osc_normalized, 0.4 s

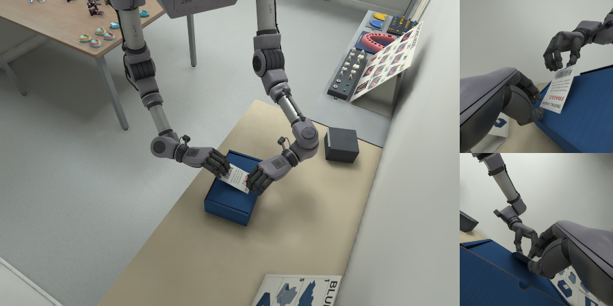R 424 -110 121, 62 52 -59, 45 38 81, 16, tips 15 32 124, 22 63 125, 5 63 125, -12 63 121, -32 65 110. L 515 -45 100, 5 -58 -82, -7 81 -58, 14, tips 14 -34 123, 22 -63 125, 5 -62 125, -12 -63 121, -32 -64 109. Base. Camera 928 -381 944, -53 31 -79, 47 88 3

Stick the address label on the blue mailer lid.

[-0.005, -0.002, -0.043, 0.000, 0.000, 0.000, 0.65, 0.001, -0.004, 0.006, 0.000, 0.000, 0.000, 0.000, 0.000, 0.000, 0.000, 0.000, 0.000, 0.000, 0.000, 0.000, -0.075, -0.064, 0.153, -0.158, 0.009, 0.028, -0.04, 0.018, -0.006, 0.001, 0.000, 0.000, 0.000, 0.000, 0.000, 0.000, 0.000, 0.000, 0.000, 0.000, 0.000, 0.000, 0.000, 0.000, 0.000]
